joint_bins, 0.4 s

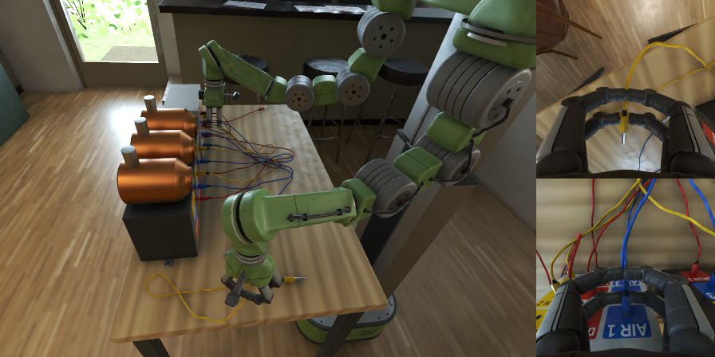R joints 13 12 50 52 122 146 19, 571 -311 127, 5 1 -100, 1 100 1, 0, tips 19 -6 129, 18 3 129, -18 11 129, -18 -12 128. L joints 20 -12 79 39 129 137 -100, 484 336 95, -2 -3 -100, 87 -49 0, 0, tips 18 6 130, 18 -5 130, -18 -13 128, -18 10 128. Torso joints 708. Base. Camera 519 621 672, -14 -74 -66, -99 13 6

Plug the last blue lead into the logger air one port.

127 136 120 127 132 121 134 1 128 128 128 128 128 128 128 128 128 128 128 128 128 128 128 128 128 128 128 0 128 128 128 128 128 128 128 128 128 128 128 128 128 128 128 128
